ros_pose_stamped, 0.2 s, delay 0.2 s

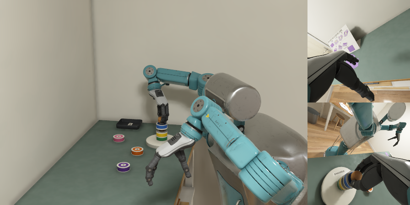R 245 -580 120, 0 0 -100, -6 100 0, 27, tips 15 25 124, 22 66 125, 4 67 125. L 453 149 205, 0 0 -100, -100 0 0, 96, tips 15 12 123, 21 -106 124, 4 -106 125. Base. Camera 808 1217 773, -27 -92 -29, -96 28 -1
right_pose: {position: {x: 0.2453, y: -0.5801, z: 0.1201}, orientation: {x: -0.030, y: 1.000, z: 0.002, w: 0.000}}
right_gripper: {position: 0.0266}
right_thumb: {thumb_x: 0.0145, thumb_y: 0.0248, thumb_z: 0.1241}
right_index: {index_x: 0.0220, index_y: 0.0660, index_z: 0.1252}
right_middle: {middle_x: 0.0044, middle_y: 0.0667, middle_z: 0.1253}
left_pose: {position: {x: 0.4534, y: 0.1493, z: 0.2052}, orientation: {x: -0.707, y: 0.707, z: 0.000, w: 0.000}}
left_gripper: {position: 0.0960}
left_thumb: {thumb_x: 0.0152, thumb_y: 0.0120, thumb_z: 0.1231}
left_index: {index_x: 0.0212, index_y: -0.1057, index_z: 0.1242}
left_middle: {middle_x: 0.0041, middle_y: -0.1062, middle_z: 0.1253}
base: {forward: 0.0000, left: 0.0000, turn_left: 0.000}

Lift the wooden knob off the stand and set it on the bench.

right_pose: {position: {x: 0.2457, y: -0.5802, z: 0.1232}, orientation: {x: -0.299, y: 0.954, z: 0.000, w: 0.001}}
right_gripper: {position: 0.0120}
right_thumb: {thumb_x: 0.0162, thumb_y: 0.0441, thumb_z: 0.1189}
right_index: {index_x: 0.0205, index_y: 0.0546, index_z: 0.1216}
right_middle: {middle_x: 0.0047, middle_y: 0.0613, middle_z: 0.1232}
left_pose: {position: {x: 0.4535, y: 0.1496, z: 0.2047}, orientation: {x: -0.707, y: 0.707, z: 0.000, w: 0.000}}
base: {forward: 0.0000, left: 0.0001, turn_left: 0.000}
